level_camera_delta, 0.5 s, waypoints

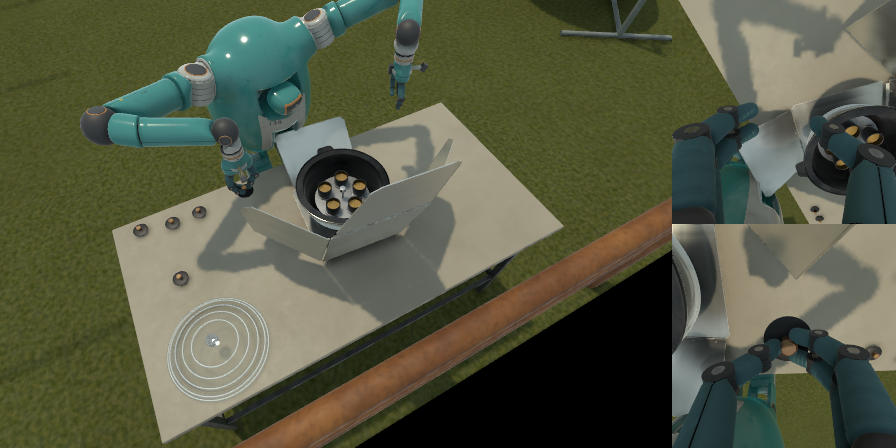R -291 929 707, 1 100 -1, -88 0 -47, 6, tips 0 -10 145, 12 13 146, -12 12 146. L 208 852 1028, 0 100 1, 5 1 -100, 51, tips 0 35 146, 12 -33 147, -12 -34 147. Base. Camera 1185, 0 85 52, 100 0 0

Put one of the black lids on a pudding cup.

R632509554502481500494t500512494i500490497m500490496 L500500500500500500501t500500500i500500500m500500500 B500500500
